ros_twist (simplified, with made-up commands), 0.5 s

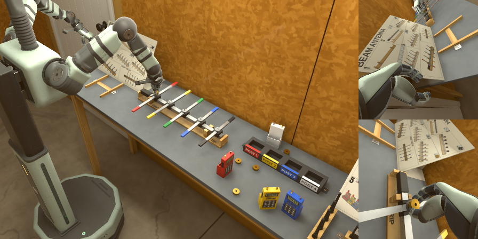R 498 -237 90, 1 0 -100, 73 69 1, 18, tips 13 24 104, 20 55 105, 5 55 105, -8 34 50. L 519 362 130, 0 0 -100, -50 86 0, 35, tips 13 -16 104, 20 -63 105, 6 -64 106, -8 -34 56. Base. Camera -375 -1242 1031, 55 53 -65, 68 -73 -2

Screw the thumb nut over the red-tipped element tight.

right_twist: {linear: {x: 0.003, y: 0.000, z: -0.001}, angular: {x: 0.01, y: 0.02, z: -1.10}}
right_gripper: {position: 0.001}
right_thumb: {thumb_x: 0.002, thumb_y: 0.019, thumb_z: -0.012}
right_index: {index_x: -0.001, index_y: -0.009, index_z: -0.004}
right_middle: {middle_x: 0.000, middle_y: -0.009, middle_z: -0.006}
right_ring: {ring_x: 0.000, ring_y: 0.002, ring_z: -0.004}
left_twist: {linear: {x: 0.000, y: 0.000, z: 0.000}, angular: {x: 0.00, y: 0.00, z: 0.00}}
left_gripper: {position: 0.035}
left_thumb: {thumb_x: 0.000, thumb_y: 0.000, thumb_z: 0.000}
left_index: {index_x: 0.000, index_y: 0.000, index_z: 0.000}
left_middle: {middle_x: 0.000, middle_y: 0.000, middle_z: 0.000}
left_ring: {ring_x: 0.000, ring_y: 0.000, ring_z: 0.000}
cmd_vel: {linear: {x: 0.000, y: 0.000}, angular: {z: 0.000}}
